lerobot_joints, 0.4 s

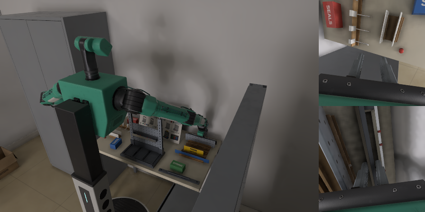R joints 55 30 -88 33 85 -38 95, 734 -434 35, 31 0 -95, 95 -1 31, 17. L joints 10 64 -44 121 34 -64 -38, 447 349 185, 35 -1 -94, -94 2 -35, 36. Torso joints 871. Base. Camera -706 -856 1149, 76 44 -48, 49 -87 -4
{"right_j1.pos": 54.5, "right_j2.pos": 29.9, "right_j3.pos": -87.9, "right_j4.pos": 32.6, "right_j5.pos": 85.0, "right_j6.pos": -37.5, "right_j7.pos": 94.8, "right_grip.pos": 16, "left_j1.pos": 10.0, "left_j2.pos": 64.4, "left_j3.pos": -44.3, "left_j4.pos": 120.9, "left_j5.pos": 34.1, "left_j6.pos": -64.4, "left_j7.pos": -38.2, "left_grip.pos": 33, "t1.pos": 871.0, "forward.pos": 0.0, "left.pos": 0.0, "turn_left.pos": 0.0}

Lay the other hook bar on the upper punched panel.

{"right_j1.pos": 53.9, "right_j2.pos": 28.1, "right_j3.pos": -86.8, "right_j4.pos": 29.1, "right_j5.pos": 86.1, "right_j6.pos": -37.3, "right_j7.pos": 92.0, "right_grip.pos": 16, "left_j1.pos": 10.0, "left_j2.pos": 64.4, "left_j3.pos": -44.3, "left_j4.pos": 120.9, "left_j5.pos": 34.1, "left_j6.pos": -64.4, "left_j7.pos": -38.2, "left_grip.pos": 33, "t1.pos": 871.1, "forward.pos": 0.0, "left.pos": 0.0, "turn_left.pos": 0.0}
